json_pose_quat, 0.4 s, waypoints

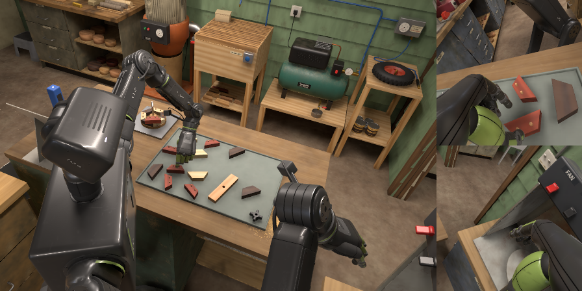R 490 -198 430, 0 0 -100, 100 0 0, 96, tips 15 -12 123, 21 106 124, 4 106 125, -13 107 122, -28 104 102. L 250 448 71, -23 3 -97, 16 99 0, 23, tips 15 -20 125, 15 -73 125, 7 -44 74, -10 -40 66, -21 -39 60. Base. Camera 185 -458 991, 18 72 -67, 98 -19 7
{"right": {"position": [0.490, -0.198, 0.430], "rotation": [0.000, -0.707, -0.707, 0.001], "gripper": 0.096, "thumb": [0.015, -0.012, 0.123], "index": [0.021, 0.106, 0.124], "middle": [0.004, 0.106, 0.125], "ring": [-0.013, 0.107, 0.122], "little": [-0.028, 0.104, 0.102]}, "left": {"position": [0.250, 0.448, 0.071], "rotation": [0.117, -0.081, -0.990, -0.007], "gripper": 0.023, "thumb": [0.015, -0.020, 0.125], "index": [0.015, -0.073, 0.125], "middle": [0.007, -0.044, 0.074], "ring": [-0.010, -0.040, 0.066], "little": [-0.021, -0.039, 0.060]}, "base": [0.000, 0.000, 0.000]}

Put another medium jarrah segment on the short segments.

{"right": {"rotation": [0.001, -0.707, -0.707, 0.001]}, "left": {"position": [0.249, 0.451, 0.034], "rotation": [0.112, -0.115, -0.987, -0.010], "ring": [-0.010, -0.040, 0.067]}}
